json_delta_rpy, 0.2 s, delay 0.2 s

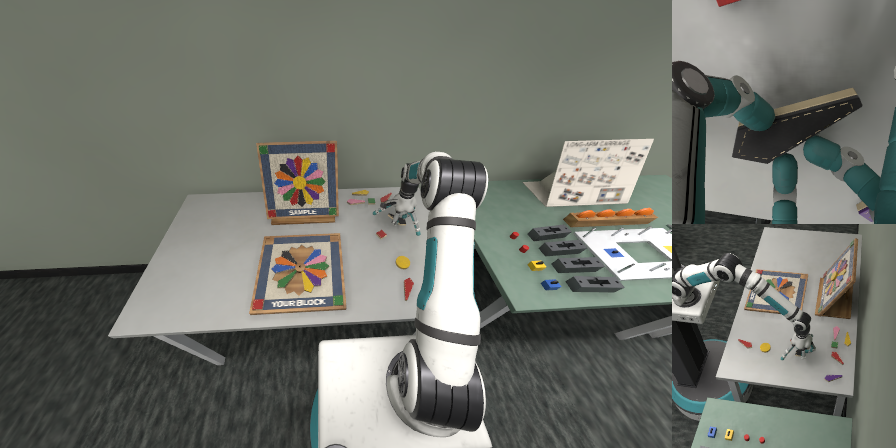R 688 -140 45, 0 0 -100, 79 -62 0, 30, tips 0 -24 133, 105 -34 136, 13 18 132, -13 19 133, -104 -34 136. Base. Camera 22 181 798, 66 -4 -75, -5 -100 0

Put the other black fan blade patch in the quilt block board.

{"arm": {"position": {"x": -31.4, "y": 47.0, "z": 0.2}, "rotation": {"roll": 0.3, "pitch": -0.2, "yaw": -4.7}, "grip": 0.09}}
